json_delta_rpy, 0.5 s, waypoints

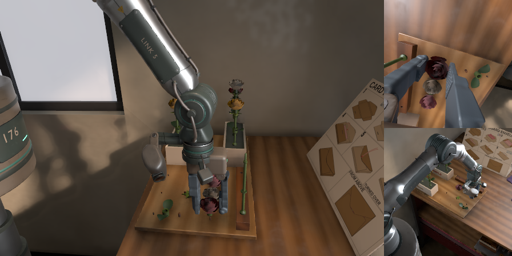R 651 -169 872, 0 0 -100, -98 18 0, 43. Base. Camera 630 -675 1302, 2 91 -41, 100 -3 -4

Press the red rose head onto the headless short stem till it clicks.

{"arm": {"position": {"x": -6.0, "y": 49.2, "z": 93.4}, "rotation": {"roll": 0.0, "pitch": 0.1, "yaw": 0.0}, "grip": 0.37}}
